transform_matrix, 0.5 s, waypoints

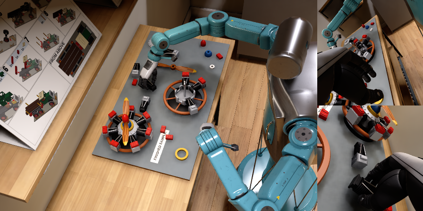R 672 -219 52, 0 0 -100, 69 72 0, 27, tips 15 26 124, 21 67 126, 4 68 125. L 418 203 214, 0 0 -100, -7 100 0, 28, tips 15 -25 125, 22 -68 126, 4 -68 126. Base. Camera 491 908 1427, 8 -59 -81, -100 -3 -7
right matrix: -0.723 0.691 0.002 0.672 0.691 0.723 -0.001 -0.219 -0.002 0.001 -1.000 0.052; gripper: 0.027; thumb: 0.015 0.026 0.124; index: 0.021 0.067 0.126; middle: 0.004 0.068 0.125
left matrix: -0.997 -0.074 -0.003 0.418 -0.074 0.997 0.002 0.203 0.003 0.002 -1.000 0.214; gripper: 0.028; thumb: 0.015 -0.025 0.125; index: 0.022 -0.068 0.126; middle: 0.004 -0.068 0.126
base: 0.000 0.000 0.000

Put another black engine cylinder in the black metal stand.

right matrix: -0.998 0.063 -0.005 0.593 0.063 0.998 -0.003 -0.153 0.005 -0.003 -1.000 0.121; gripper: 0.012; thumb: 0.017 0.046 0.119; index: 0.020 0.053 0.122; middle: 0.004 0.062 0.124
left gripper: 0.029; thumb: 0.015 -0.025 0.124; index: 0.022 -0.069 0.126
